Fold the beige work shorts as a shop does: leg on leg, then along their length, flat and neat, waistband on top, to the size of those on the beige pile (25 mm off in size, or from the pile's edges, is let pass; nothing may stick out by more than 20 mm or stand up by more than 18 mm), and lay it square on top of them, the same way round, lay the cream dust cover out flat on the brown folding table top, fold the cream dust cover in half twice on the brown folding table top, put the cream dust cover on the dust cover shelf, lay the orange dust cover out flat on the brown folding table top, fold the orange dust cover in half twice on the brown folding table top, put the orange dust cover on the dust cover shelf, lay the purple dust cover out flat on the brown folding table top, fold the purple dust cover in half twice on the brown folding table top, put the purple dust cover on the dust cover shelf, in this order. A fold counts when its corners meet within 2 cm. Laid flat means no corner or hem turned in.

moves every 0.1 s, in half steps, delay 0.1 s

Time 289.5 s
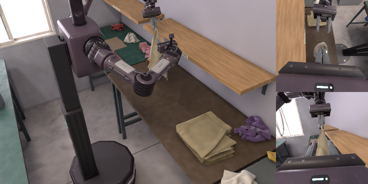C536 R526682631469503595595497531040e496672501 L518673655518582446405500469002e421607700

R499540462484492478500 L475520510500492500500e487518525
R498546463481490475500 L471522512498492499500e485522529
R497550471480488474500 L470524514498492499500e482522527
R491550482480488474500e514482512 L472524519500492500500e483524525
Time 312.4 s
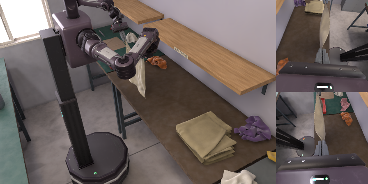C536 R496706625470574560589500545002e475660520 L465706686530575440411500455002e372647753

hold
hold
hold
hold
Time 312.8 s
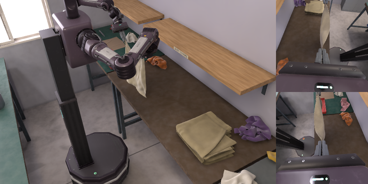C536 R496706625470574560589500545002e475660520 L465706686530575440411500455002e372647753

R498498499500498500500
hold
hold
hold
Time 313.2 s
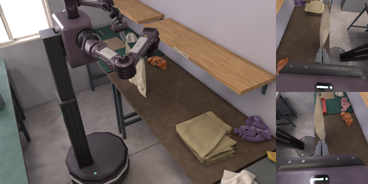C536 R496706625470574560589500545002e476660520 L465706686530575440411500455002e372647753

hold
hold
hold
hold
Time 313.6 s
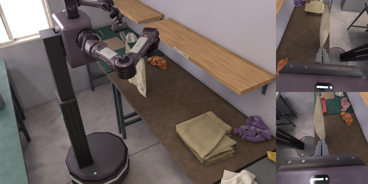C536 R496706625470574560589500545002e476660520 L465706686530575440411500455002e372647753

hold
hold
hold
hold
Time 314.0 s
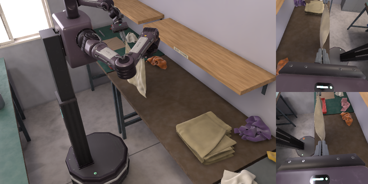C536 R496706625470574560589500545002e476660520 L465706686530575440411500455002e372647753

hold
hold
hold
hold
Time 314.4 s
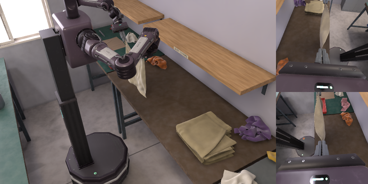C536 R496706625470574560589500545002e476660520 L465706686530575440411500455002e372647753

hold
hold
R485498495496498503500 L483498498498502504500
R472498488495498506500 L469500495498504508500
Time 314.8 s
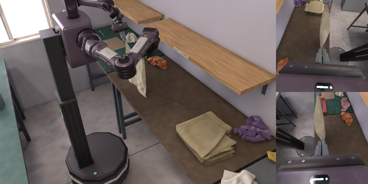C536 R495706625469574560589500546002e476660520 L465706686530575440411499455002e371647753

R457500483493496510500 L452500493496504512500
R446502477489492512500 L441500492495506515500e481496497
R443502475487492516500 L437502486495508518500
R444504474487492516500 L441504479496508521500
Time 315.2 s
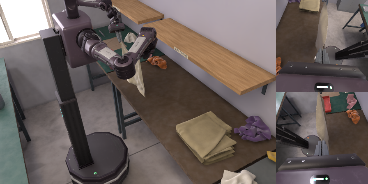C536 R486706621461575553587511549002e475659519 L454706684520575437409489459002e367647752

R447514473486492515500 L445514476495508522500
R448524474486492515500 L449524476496508521500
R452530476486492515500 L452532476497508519500
R455536477487492512500 L455538477498506517500
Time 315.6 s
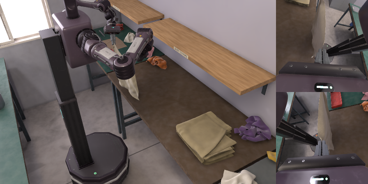C536 R476709616451575544583524551002e474660519 L444709680506575434410475464002e368647752

R461544480487494507500 L461542480502506514500
R464550482489496504500 L464548482504504511500
R471552485493498501500 L471552485504502506500
R475554487494498499500 L475554487504502505500
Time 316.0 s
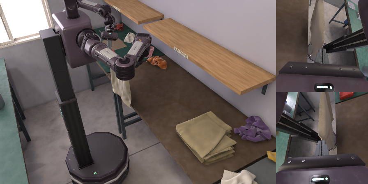C536 R467721611444575534578535552002e475662520 L435720675494576435412465468002e372650753

R480556490495498497500 L479558492505502503500e525504499
R485558495496498495500 L485560495505502503500
R489560495496500495500e511512510 L490560497
R493556496496500498500 L492556498504500500500
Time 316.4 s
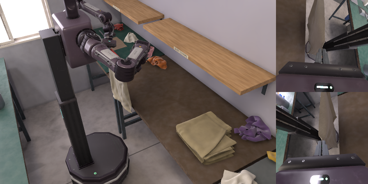C536 R463734610445578530578535552002e475665521 L431734673491578438412464468002e377652753

R496542498496500498500 L493542501504500500500
R496526498 L494524499
R496510498 L496510498
R496502498
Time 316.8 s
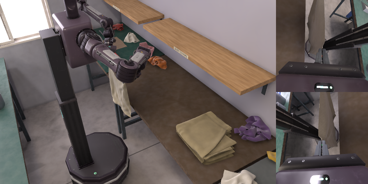C536 R462742609445579529578536551002e476667522 L430742673490579439413464467002e380654753

hold
hold
hold
hold
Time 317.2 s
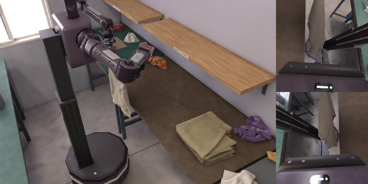C536 R462742609445579529578536551002e476667522 L430742673491579439413464467002e380654753

R499498502 L497500501
hold
hold
hold
R498502499 L498502499
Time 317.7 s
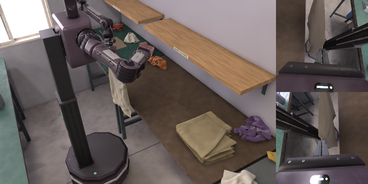C536 R462742609445579529578536551002e477667522 L430742673491579439413464467002e380654753

R498514499e502514501 L498512499e504512500
R498530499e502532501 L498528499e503530499
R498542499e502544501 L498542499e503544499
R498548499e501548503 L498550499e504548500
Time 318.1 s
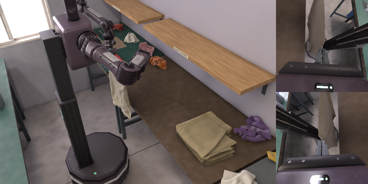C536 R462748609445579529578536551002e477673522 L430748673491579439413464467002e380660753

R498548499e503546504 L498550499e507544499
R498544499e503544504 L498546499e504542500
R498536499e502542501 L497536501e500542500
R498522499e500532500 L497520501e496530500
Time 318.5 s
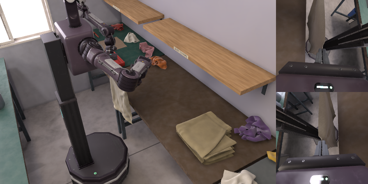C536 R463759609445579529578536551002e477683522 L430759673491579439413464467002e380670753

hold
hold
hold
R497500501
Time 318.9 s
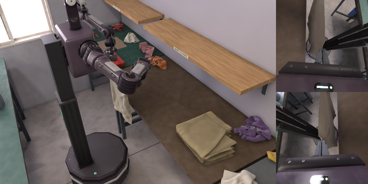C536 R463759609446579529578536551002e477684522 L430759673491579439412464467002e380671753

hold
hold
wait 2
R502510501501500498500 L502510501503500499500
R506522501500500496500 L506522505504500497500
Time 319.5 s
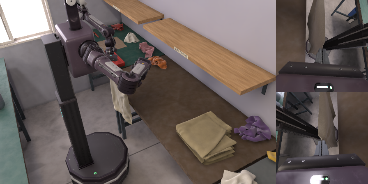C536 R463760609446579529578535551002e477685522 L430760673491579439412464467002e381671753

R513532505501500494500 L513534509505498496500
R519538507502502492500 L519542512505498494500
R526538511503504490500 L524542514506496492500
R529536513501504489500 L528538519506494492500
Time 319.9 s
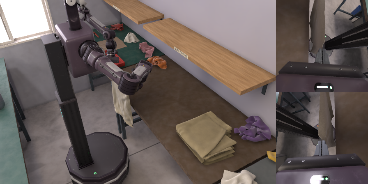C536 R466767611450581530580531551002e478687524 L434768675494581442412469465002e384674753

R531532518500506491500 L533532519505492494500
R535530520500510491500 L536530518506490496500
R538526522499512493500 L539526520506488496500
R541522521501514494500 L541522521505488496500
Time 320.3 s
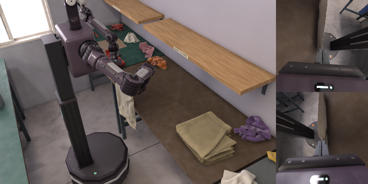C536 R474775615457584533585526546002e480691527 L442775680501584446413474458002e388676753

R543518522500514496500 L543518522504486497500
R541516521499514497500 L540516523503486499500
R543512522499514497500 L543514522501486498500e522502496
R545512523500514500500 L545512523501486498500
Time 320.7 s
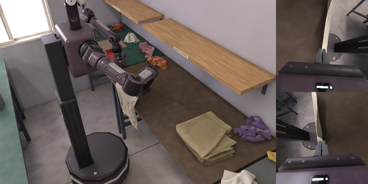C536 R484779620463585537590524536002e482694531 L452780685508585448418476449002e392678752

R544510524500514500500 L545510523500488500500
R544508524500514500500 L545508523499486502500
R546506524500514500500 L545506523500486500500
R545506523500514500500 L545506523500486500500
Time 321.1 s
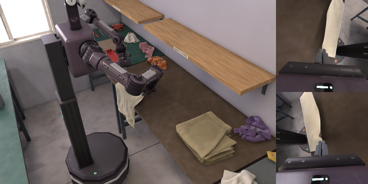C536 R494781625466585540593524527002e485697536 L462782690512585449424475440002e397679751

R545506523499514502500 L545506523499486502500
R545506523499516502500 L545506523499484502500
R545506523497514501500e516506531 L544506524499484502500
R545506523500514500500e518504531 L544506524499486502500
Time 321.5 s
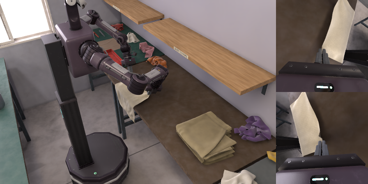C536 R505783630469585543595526516002e488699542 L472784695517585450431474432002e401681749

R546506524500514500500 L545506525500488500500
R545508523499514502500 L545506523498488499500
R544506524501514503500 L543508522497486501500
R545506523503512504500 L544508524498486499500
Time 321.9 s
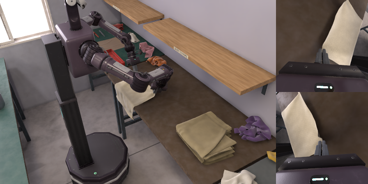C536 R515785636473584546596528506002e491701549 L483786700521584451438472426002e406684747

R545506523504512502500 L545506523496488498500
R544506524502514501500 L544506524496488500500
R545506523501514503500 L545504525496488500500
R545506523503512504500 L546506524496488500500
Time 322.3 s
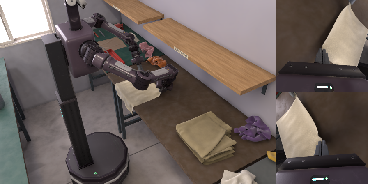C536 R526787641475583550595530497002e494703558 L493787706526583450446470422002e412687744

R545508523501512503500 L544508524497488501500
R545508523499512502500 L544508524497488501500
R545510523498512504500 L545508523497488501500
R543510522498512504500 L545508523498488504500
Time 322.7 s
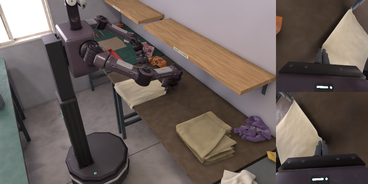C536 R536789646477582553594533489002e496703571 L504789711529582450453467418002e419691738

R542510524498512504500 L544508524498488504500
R538510522499510502500e499486612 L538510522499488502500
R529506515499508502500e493486597 L529508515499492502500
R519500507498506499500e490494569 L518504509500494500500
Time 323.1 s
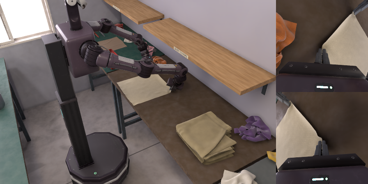C536 R546792652479581554592536482002e496700591 L514792716531582451461464415003e427694731

R507496504 L505502503
hold
hold
hold
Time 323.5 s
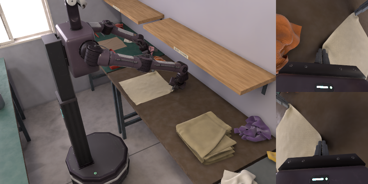C536 R549792653480582554591535480002e496700595 L515792717532582452463464414003e427695730

hold
hold
R491496495500500500514 L496498498500500500507
R491496495500500500507
hold
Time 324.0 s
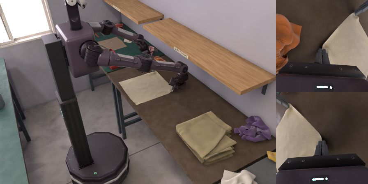C536 R549792652480582554591536480002e496700595 L515792717532581452463464414007e427695730

hold
hold
R494498499 L498500499
R494496499500500500508 L498498499500500500507
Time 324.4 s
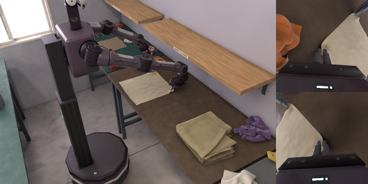C536 R548792652480582554591536480007e496700595 L515792717532582452463464414008e428695730

R497494496 L499498502
R502492496500502500515 L501498507500500500507
R502492496 L502496505
R501494498500500500521 L503498508500500500508
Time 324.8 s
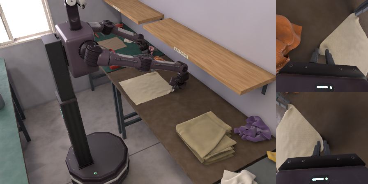C536 R550791652480582554591536479022e496700596 L516792718532582452463464414022e428695729

R499492497 L500496504
R502494496501500498507 L502498505501500498508
R500492496 L501494503
R500494496e501498498 L503498508
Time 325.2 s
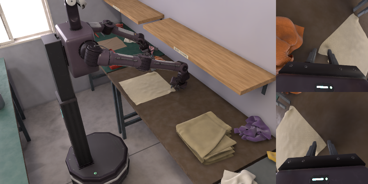C536 R551791652480582554591535480038e496699597 L516791720532582452463464414039e429694728

R501492498e501496498 L501494503500500500500
R498492495503498499500e502498496 L499492502499502497500
R494488495508494497500e502500492 L496488500499506493500
R494486495512488495500e504500488 L495486502498512486500
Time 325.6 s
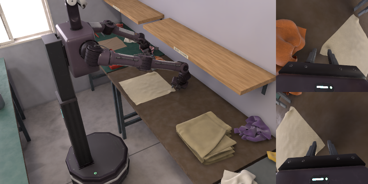C536 R552789651480581556592535483038e496698594 L517790721533581451460465415039e429694729

R493482496518482491500e503502486 L496484500497518480500
R494482495520480488500e500504487 L494484499497520479500
R493484496518480487500e501502489 L495486497500522478500
R492486498516478486500 L495488497501522476500
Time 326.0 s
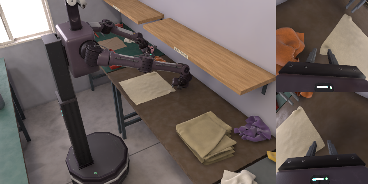C536 R552787651477574563596529501038e498698590 L517787721537575445443471423039e426694731

R491488500515478483500 L495490497503522477500
R489490499515478483500 L496490495505522478500
R490490497515480483500 L497490492506522479500
R489492499514480482500 L496492491506522479500
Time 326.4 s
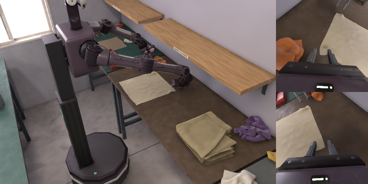C536 R552785651475570567597515520038e498698585 L517785720540570440426485434039e424694733

R488492501512478481500 L496492491508520479500
R486492502511478479500 L496494491510520480500
R488494501511480479500 L496494489511520479500
R488496501507484481500 L496494489509516482500
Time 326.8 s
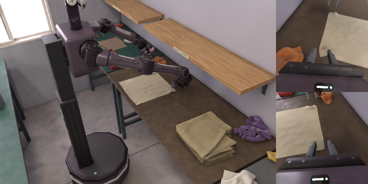C536 R550784652475568569594500535038e499697582 L517784719541568439417500445039e423693734

R488496501505490487500 L497496492508512488500
R493496501504494493500 L496498494505506494500
hold
hold
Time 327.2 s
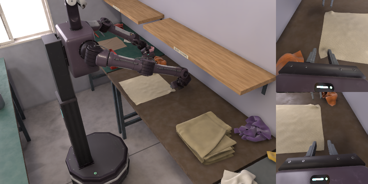C536 R549784652475568569590490542038e499696579 L516784717541568439413509451039e422692735

hold
hold
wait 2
R493496496
hold
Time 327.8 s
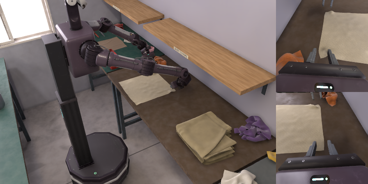C536 R549784652475568569590491542038e499696578 L516784717541568439413509451039e422692735

hold
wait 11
L498498499500502500540
hold
hold
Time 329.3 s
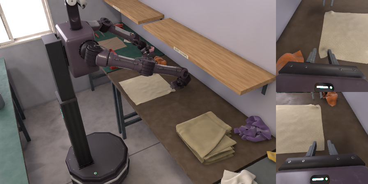C536 R549784652475568569590491542038e499696578 L517784717541568439413509452039e423692735

L496498500
hold
hold
hold
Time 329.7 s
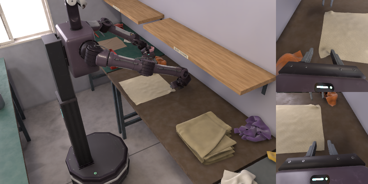C536 R549784652475568569590491542038e499696578 L516784717541568439413509452074e423692735

hold
hold
hold
R489498495497498501500 L491498495501500503495
R480500490492498503507 L483500489501502507484
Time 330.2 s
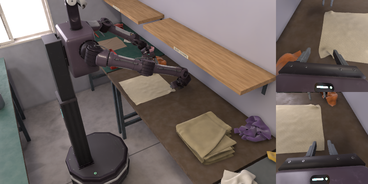C536 R548784652474568569590491542038e499696578 L516784717540568439413508452079e423692735

R476504486488498505500 L476504486502504510500
R473510482488496505512 L474508480503504513472
R472514484491496504500 L477514484503504513500
R476516486494498504500 L478518486
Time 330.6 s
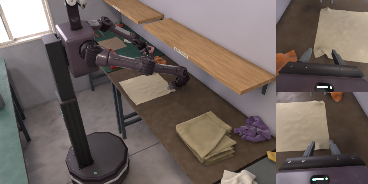C536 R544786648471572563589498545050e500695577 L511787714532573439411501454055e424690735

R479522489495498502500 L480522490501500503500
R483526494 L484526492
R488522496 L489522495
R493512496 L494512499
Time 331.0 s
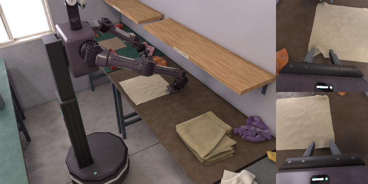C536 R541791647469573560589500546050e499697577 L508792712531573439411500454051e423692734

R496504498 L496504498
R496500498500500500505 L496502498500500500505
hold
hold
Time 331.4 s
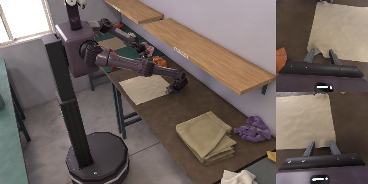C536 R541792647469573561589500546050e499697578 L508792712531573439411500454051e423693734

hold
hold
hold
R496498500500500500506 L496502498502500501505
